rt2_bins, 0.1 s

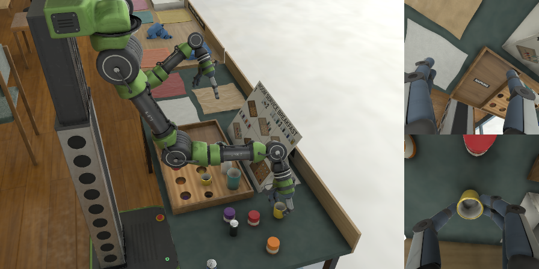R 577 -390 52, 0 0 -100, -27 96 0, 38, tips 0 -32 145, 12 22 147, -12 23 147. L 447 252 192, 0 0 -100, 50 -87 0, 126, tips 0 75 145, 12 -74 147, -12 -74 147. Base. Camera 101 -1199 1135, 17 76 -63, 97 -22 -1

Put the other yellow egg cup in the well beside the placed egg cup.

0 128 128 141 128 128 128 208 128 128 128 128 128 128 128 128 128 128 128 128 128 128 128 0 128 128 128 128 128 128 128 128 128 128 128 128
